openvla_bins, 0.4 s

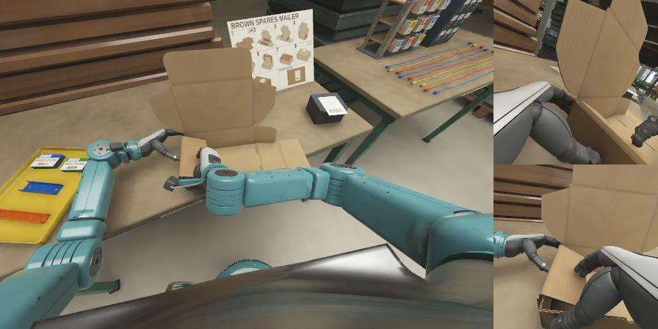R -149 17 486, -57 34 75, 12 -87 48, 85, tips 15 -3 124, 21 97 125, 4 97 125. L -212 -59 569, 92 32 24, -16 85 -51, 79, tips 15 0 124, 21 -94 125, 4 -94 125. Base. Head -10 56. Camera 1310, 0 -56 -83

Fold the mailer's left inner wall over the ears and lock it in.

127 121 133 131 128 131 228 128 128 128 128 128 128 128 128 129 131 133 124 128 129 127 210 128 128 128 128 128 128 128 128 128 128 128 128 128 128
